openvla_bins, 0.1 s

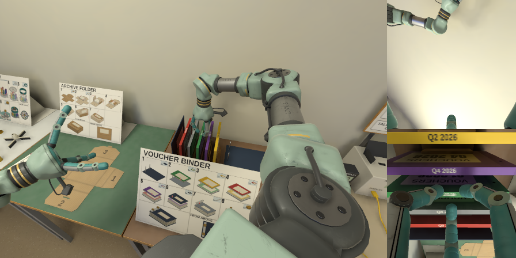R 44 9 827, 0 76 65, -68 48 -56, 27, tips 0 -21 146, 19 11 146, -18 11 146. L -294 37 511, 72 -45 53, -35 42 83, 142, tips 0 109 127, 95 -55 129, -95 -55 129. Base. Head -49 40. Camera 722, 0 -76 -65

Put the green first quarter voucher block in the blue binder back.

128 131 131 128 128 128 49 128 128 128 128 128 128 128 128 128 128 128 128 128 128 128 255 128 128 128 128 128 128 128 128 128 128 128 128 128 128
